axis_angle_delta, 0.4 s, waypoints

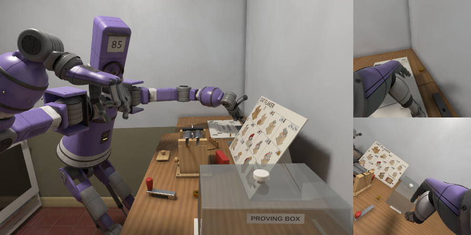R 487 -339 319, 19 9 -98, 89 41 21, 17, tips 15 24 124, 15 69 125, 7 43 74, -10 40 66. L 604 548 68, 42 22 -88, 44 -90 -1, 70, tips 15 12 123, 15 -104 124, 6 -43 74, -10 -40 66. Base. Camera 868 -705 437, -48 84 -25, 87 48 -6

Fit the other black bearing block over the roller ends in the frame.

right position: 0.0 0.0 0.0; gripper: 1.7; thumb: 0.0 0.0 0.0; index: 0.0 -0.1 0.0; middle: 0.0 -0.1 -0.1; ring: 0.0 0.0 0.0
left position: -0.1 -0.1 0.1; rotation: 0.56 -0.82 -0.13 0.1; gripper: 6.9; thumb: 0.0 0.0 0.0; index: 0.0 -0.2 0.0; middle: 0.0 0.0 0.0; ring: 0.0 0.0 0.0
base: 1.7 3.0 -5.0
